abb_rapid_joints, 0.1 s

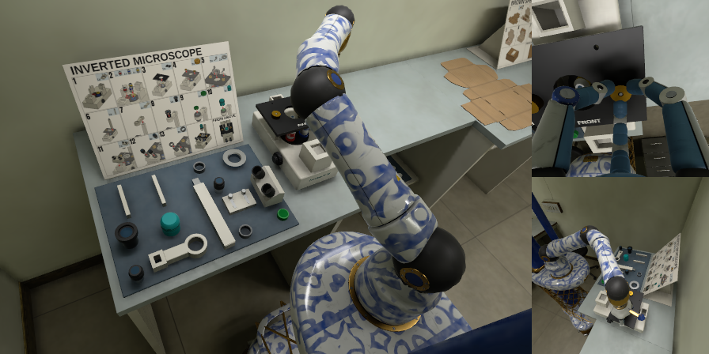R joints -21 65 -76 73 63 85 80, 604 -140 148, 1 1 -100, -62 -78 -1, 18, tips 0 -16 146, 15 8 146, -15 9 146. Torso joints 578. Base. Camera 10 409 754, 50 -37 -78, -44 -89 14
MoveAbsJ [-20.9,65.2,-75.9,73.3,62.7,84.9,80.3], vmax, fine, tool0;
g_MoveTo 17.9;
Set_thumb [0.0,-16.2,146.0];
Set_index [14.8,8.3,145.9];
Set_middle [-15.3,8.6,146.1];
Set_torso [578.5];
Set_base [0.0,0.0,0.0];

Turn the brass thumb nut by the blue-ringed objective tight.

MoveAbsJ [-20.9,65.4,-76.4,73.4,63.0,85.1,85.5], vmax, fine, tool0;
g_MoveTo 32.2;
Set_thumb [0.0,17.2,122.3];
Set_index [-24.1,-13.6,109.6];
Set_middle [23.4,-14.9,109.6];
